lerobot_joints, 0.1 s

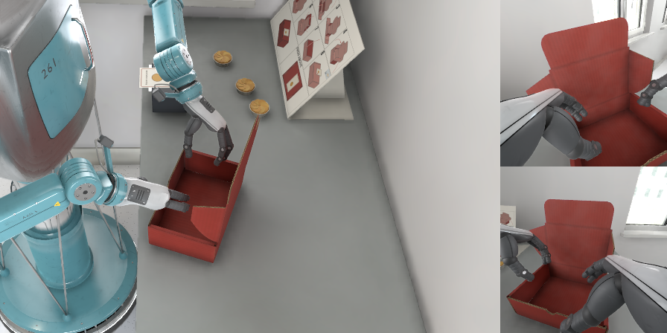R joints -8 27 -33 126 3 -51 68, 351 -74 914, 11 60 -79, 99 -16 2, 84, tips 15 -2 125, 21 96 125, 4 96 125. L joints 36 40 -72 115 12 -53 88, 407 52 911, 0 -47 -88, -100 3 -2, 52, tips 15 -13 125, 21 -81 125, 4 -81 125. Torso joints 407. Base. Camera 567 -756 1956, -4 61 -79, 97 20 11
{"right_j1.pos": -7.8, "right_j2.pos": 27.4, "right_j3.pos": -32.6, "right_j4.pos": 126.5, "right_j5.pos": 3.1, "right_j6.pos": -50.9, "right_j7.pos": 67.8, "right_grip.pos": 87, "right_thumb_x.pos": 15.0, "right_thumb_y.pos": -2.4, "right_thumb_z.pos": 124.6, "right_index_x.pos": 21.0, "right_index_y.pos": 96.1, "right_index_z.pos": 125.4, "right_middle_x.pos": 3.8, "right_middle_y.pos": 96.3, "right_middle_z.pos": 125.1, "left_j1.pos": 36.5, "left_j2.pos": 39.7, "left_j3.pos": -71.5, "left_j4.pos": 115.5, "left_j5.pos": 11.6, "left_j6.pos": -53.0, "left_j7.pos": 88.0, "left_grip.pos": 54, "left_thumb_x.pos": 15.2, "left_thumb_y.pos": -13.5, "left_thumb_z.pos": 124.5, "left_index_x.pos": 20.8, "left_index_y.pos": -80.5, "left_index_z.pos": 125.4, "left_middle_x.pos": 4.3, "left_middle_y.pos": -80.9, "left_middle_z.pos": 125.4, "t1.pos": 406.6, "forward.pos": 0.0, "left.pos": 0.0, "turn_left.pos": 0.0}

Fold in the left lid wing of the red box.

{"right_j1.pos": 3.4, "right_j2.pos": 17.6, "right_j3.pos": -39.4, "right_j4.pos": 119.8, "right_j5.pos": -1.9, "right_j6.pos": -63.7, "right_j7.pos": 63.5, "right_grip.pos": 87, "right_thumb_x.pos": 15.0, "right_thumb_y.pos": -2.3, "right_thumb_z.pos": 124.7, "right_index_x.pos": 20.9, "right_index_y.pos": 96.3, "right_index_z.pos": 125.4, "right_middle_x.pos": 3.8, "right_middle_y.pos": 96.5, "right_middle_z.pos": 125.1, "left_j1.pos": 33.6, "left_j2.pos": 50.4, "left_j3.pos": -69.3, "left_j4.pos": 115.7, "left_j5.pos": 14.1, "left_j6.pos": -38.7, "left_j7.pos": 91.0, "left_grip.pos": 55, "left_thumb_x.pos": 15.2, "left_thumb_y.pos": -13.2, "left_thumb_z.pos": 124.5, "left_index_x.pos": 20.7, "left_index_y.pos": -80.7, "left_index_z.pos": 125.4, "left_middle_x.pos": 4.3, "left_middle_y.pos": -80.9, "left_middle_z.pos": 125.3, "t1.pos": 406.8, "forward.pos": 0.0, "left.pos": -0.1, "turn_left.pos": 0.0}
